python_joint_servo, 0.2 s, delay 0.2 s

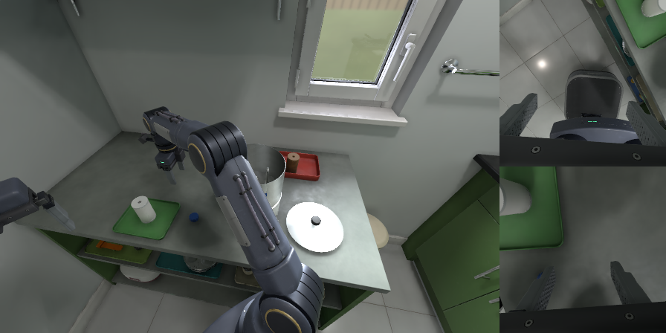R joints -16 47 -23 56 -3 79 -38, 605 -216 139, -1 0 -100, 62 -78 0, 68. L joints -27 18 2 75 -18 96 28, 429 122 312, 0 0 -100, 0 -100 0, 110. Torso joints 412. Base. Head -43 42. Camera 35 -57 653, 55 -50 -67, -68 -74 0
right.servo_j([-0.277, 0.819, -0.404, 0.984, -0.060, 1.381, -0.663])
right.gripper.move(0.068)
left.servo_j([-0.471, 0.313, 0.028, 1.314, -0.317, 1.683, 0.489])
left.gripper.move(0.110)
torso.move(0.412)
base.move(0.000, 0.000, 0.000)
head.move(-0.744, 0.732)

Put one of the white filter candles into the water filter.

right.servo_j([-0.419, 0.910, -0.383, 0.923, -0.043, 1.408, -0.493])
left.servo_j([-0.471, 0.313, 0.028, 1.313, -0.317, 1.684, 0.489])
base.move(0.000, 0.000, 0.001)
